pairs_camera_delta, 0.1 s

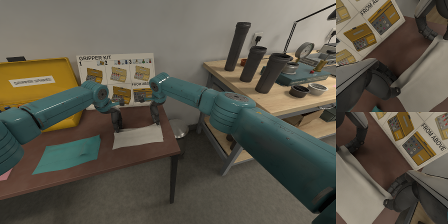R -58 47 655, 10 95 30, -33 -25 91, 20, tips 15 29 124, 21 65 125, 4 64 126. L -238 78 618, 10 94 31, 13 30 -95, 21, tips 15 -29 124, 21 -65 126, 4 -64 125. Base. Head -14 41. Camera 497, 0 -75 -66

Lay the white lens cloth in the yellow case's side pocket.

R: position x=+1 y=-3 z=-2 rotation rx=+1.3 ry=-0.2 rz=+0.2 grip=+1 thumb thumb_x=+0 thumb_y=+0 thumb_z=+0 index index_x=+0 index_y=+0 index_z=+0 middle middle_x=+0 middle_y=+0 middle_z=+0 | L: position x=+0 y=-3 z=-2 rotation rx=+0.8 ry=-0.2 rz=+0.2 thumb thumb_x=+0 thumb_y=+1 thumb_z=+0 index index_x=+0 index_y=+0 index_z=+0 middle middle_x=+0 middle_y=+0 middle_z=+1 | head pan=-0.1 tilt=+0.0
